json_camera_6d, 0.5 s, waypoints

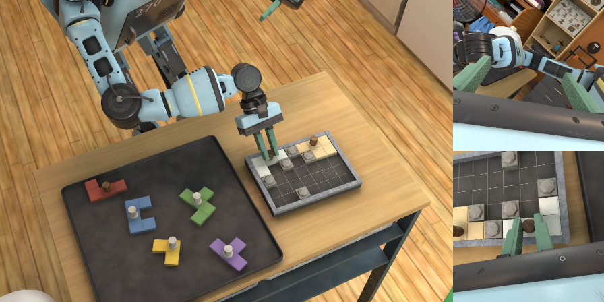R 113 6 1402, 32 91 28, -87 39 -30, 18. L 48 -381 1376, -58 68 -44, -77 -64 3, 110. Base. Camera 1984, 0 -61 -79
{"right": {"position": [0.113, 0.006, 1.402], "rotation": [0.379, 0.150, -0.913, -0.870, 0.394, -0.296], "gripper": 0.018}, "left": {"position": [0.048, -0.381, 1.376], "rotation": [0.258, -0.358, -0.897, -0.772, -0.635, 0.032], "gripper": 0.110}, "base": [0.000, 0.000, 0.000]}

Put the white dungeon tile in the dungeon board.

{"right": {"position": [0.113, 0.007, 1.404], "rotation": [0.372, 0.153, -0.915, -0.875, 0.386, -0.291], "gripper": 0.028}, "left": {"position": [0.048, -0.381, 1.376], "rotation": [0.258, -0.359, -0.897, -0.772, -0.635, 0.032], "gripper": 0.110}, "base": [0.001, 0.000, 0.000]}
